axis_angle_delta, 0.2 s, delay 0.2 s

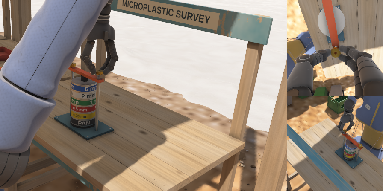R 652 52 276, 0 0 -100, 94 -33 0, 21, tips 0 -23 176, 15 20 178, -15 21 178. Base. Camera -196 -837 652, 74 57 -36, 64 -76 9

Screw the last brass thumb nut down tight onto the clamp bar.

position: 0.4 0.8 -0.2; rotation: 0.02 0.03 1.00 3.9; gripper: 0.6; thumb: 0.0 1.1 -0.4; index: 0.0 -0.9 -0.3; middle: 0.0 -0.9 -0.3
base: 0.0 0.0 0.0
